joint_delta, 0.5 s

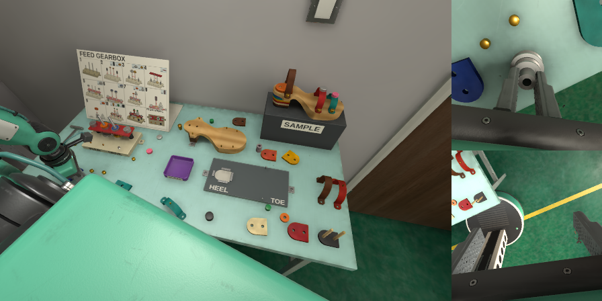R joints 147 61 -120 97 -62 108 -147, 495 -412 522, 0 0 -100, 0 -100 0, 110. L joints 7 116 -71 117 95 -24 -24, 213 628 49, 0 0 -100, -47 -88 0, 19. Torso joints 675. Base. Head 27 52. Camera 120 35 659, 55 28 -79, 46 -89 0

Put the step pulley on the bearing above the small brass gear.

L552515612450622338418481 B500500500 E500500
